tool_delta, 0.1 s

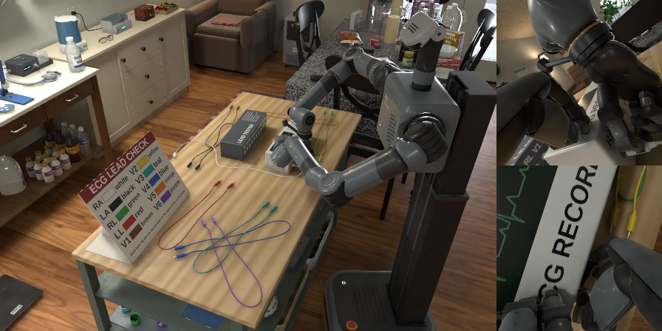R 203 1099 1574, -39 75 -54, 59 65 48, 0, tips 13 35 107, 25 54 110, 6 45 64, -14 44 56. L 155 1031 1594, 5 83 56, -4 56 -83, 0, tips 16 -47 121, 24 -54 126, 6 -52 125, -13 -48 121. Base. Camera 1129, 0 57 82, 100 0 0

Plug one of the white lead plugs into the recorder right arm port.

R514496502500500500500t507516491i499483487m500500500r500500500 L500507512498501500500t501501501i499509497m500504498r500500500 B500500500
